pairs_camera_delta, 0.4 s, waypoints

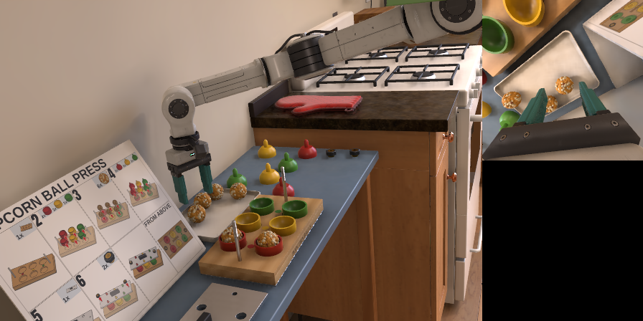R -111 79 1254, 15 92 35, -77 33 -54, 62. Base. Camera 598, -14 -92 -36

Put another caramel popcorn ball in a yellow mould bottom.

position x=-5 y=+9 z=+12 rotation rx=+0.5 ry=+0.0 rz=+0.6 | base forward=+0 left=+0 turn_left=+0.0
